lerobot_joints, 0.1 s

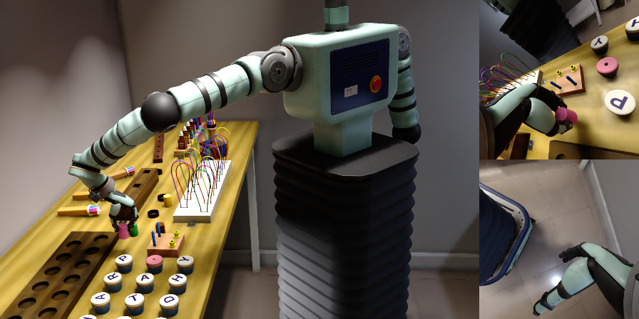R joints -11 13 0 44 34 -50 17, 55 -335 555, -67 24 -70, 64 -27 -72, 81, tips 13 -10 103, 18 89 104, 3 90 105. L joints -6 85 -29 68 149 -86 -109, 206 607 901, 2 17 -99, 12 98 17, 19, tips 12 -23 105, 21 -54 106, 5 -54 105. Torso joints 372. Base. Camera -1025 1063 1588, 76 -53 -37, -59 -80 -6
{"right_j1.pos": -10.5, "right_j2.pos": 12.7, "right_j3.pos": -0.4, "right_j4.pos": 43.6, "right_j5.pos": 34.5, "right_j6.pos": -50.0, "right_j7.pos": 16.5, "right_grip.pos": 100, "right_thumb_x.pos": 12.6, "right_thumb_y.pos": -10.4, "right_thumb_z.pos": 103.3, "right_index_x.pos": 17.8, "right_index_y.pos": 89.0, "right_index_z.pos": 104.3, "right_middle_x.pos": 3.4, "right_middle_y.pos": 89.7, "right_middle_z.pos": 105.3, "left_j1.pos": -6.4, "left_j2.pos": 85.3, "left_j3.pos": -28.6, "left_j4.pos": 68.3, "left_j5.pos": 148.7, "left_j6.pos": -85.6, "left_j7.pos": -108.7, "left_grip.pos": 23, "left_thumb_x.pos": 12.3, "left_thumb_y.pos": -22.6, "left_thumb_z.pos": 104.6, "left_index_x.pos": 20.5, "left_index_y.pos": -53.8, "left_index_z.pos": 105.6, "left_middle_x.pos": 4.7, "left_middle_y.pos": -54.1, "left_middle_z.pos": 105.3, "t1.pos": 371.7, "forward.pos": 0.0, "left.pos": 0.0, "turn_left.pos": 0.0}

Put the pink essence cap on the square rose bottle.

{"right_j1.pos": -10.7, "right_j2.pos": 12.7, "right_j3.pos": -0.4, "right_j4.pos": 44.0, "right_j5.pos": 34.5, "right_j6.pos": -50.2, "right_j7.pos": 16.6, "right_grip.pos": 100, "right_thumb_x.pos": 12.6, "right_thumb_y.pos": -10.3, "right_thumb_z.pos": 103.3, "right_index_x.pos": 17.8, "right_index_y.pos": 89.0, "right_index_z.pos": 104.3, "right_middle_x.pos": 3.4, "right_middle_y.pos": 89.6, "right_middle_z.pos": 105.3, "left_j1.pos": -19.6, "left_j2.pos": 88.5, "left_j3.pos": -16.0, "left_j4.pos": 72.8, "left_j5.pos": 154.6, "left_j6.pos": -78.8, "left_j7.pos": -97.4, "left_grip.pos": 5, "left_thumb_x.pos": 13.3, "left_thumb_y.pos": -29.1, "left_thumb_z.pos": 103.5, "left_index_x.pos": 19.5, "left_index_y.pos": -49.3, "left_index_z.pos": 104.6, "left_middle_x.pos": 5.2, "left_middle_y.pos": -50.6, "left_middle_z.pos": 103.9, "t1.pos": 371.2, "forward.pos": -0.1, "left.pos": 0.1, "turn_left.pos": 0.0}
